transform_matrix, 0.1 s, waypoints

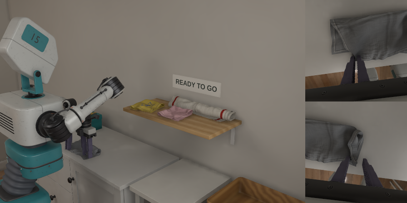R 338 15 67, 0 0 -100, -1 -100 0, 40. L 326 196 55, -14 0 -99, -1 -100 0, 8. Base. Camera -529 -1360 839, 68 68 -29, 71 -71 -1
right matrix: 1.000 -0.006 0.001 0.338 -0.006 -1.000 0.004 0.015 0.001 -0.004 -1.000 0.067; gripper: 0.040
left matrix: 0.991 -0.005 -0.136 0.326 -0.005 -1.000 -0.002 0.196 -0.136 0.003 -0.991 0.055; gripper: 0.008
base: 0.000 0.000 0.000

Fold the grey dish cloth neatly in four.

right matrix: 1.000 0.005 -0.004 0.338 0.005 -1.000 0.001 0.015 -0.004 -0.001 -1.000 0.068
left matrix: 0.991 -0.013 -0.134 0.326 -0.013 -1.000 -0.005 0.197 -0.134 0.007 -0.991 0.051; gripper: 0.005
